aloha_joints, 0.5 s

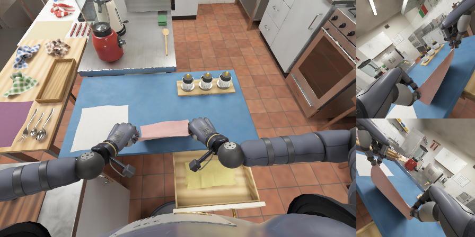R joints 46 49 -99 126 -22 -58 88, 418 -84 1016, 34 15 -93, 85 38 37, 0, tips 14 39 126, 17 51 126, 7 45 63, -10 43 56, -22 42 51. L joints 36 59 -86 127 -22 -46 83, 418 130 1017, 33 -17 -93, -83 41 -37, 0, tips 15 -39 125, 17 -52 126, 6 -45 63, -10 -43 56, -22 -42 51. Torso joints 912. Base. Head -5 58. Camera 119 -6 1609, 53 -5 -85, -9 -100 0
[0.620, 1.027, -1.509, 2.209, -0.378, -0.804, 1.446, 0.00, 0.015, -0.039, 0.125, 0.017, -0.052, 0.126, 0.006, -0.045, 0.063, -0.010, -0.043, 0.056, -0.022, -0.042, 0.051, 0.802, 0.857, -1.731, 2.193, -0.383, -1.021, 1.541, 0.00, 0.014, 0.039, 0.126, 0.017, 0.051, 0.126, 0.007, 0.045, 0.063, -0.010, 0.043, 0.056, -0.022, 0.042, 0.051, 0.912, 0.000, 0.000, 0.000, -0.088, 1.011]

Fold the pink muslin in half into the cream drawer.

[0.906, 0.946, -1.559, 2.315, 0.143, -0.994, 1.184, 0.00, 0.016, -0.049, 0.121, 0.018, -0.042, 0.122, 0.006, -0.045, 0.063, -0.010, -0.044, 0.056, -0.021, -0.041, 0.052, 1.032, 0.969, -1.712, 2.329, 0.093, -1.027, 1.332, 0.00, 0.015, 0.053, 0.122, 0.019, 0.039, 0.122, 0.007, 0.045, 0.063, -0.010, 0.043, 0.056, -0.021, 0.042, 0.051, 0.913, 0.000, 0.000, 0.000, -0.087, 1.010]
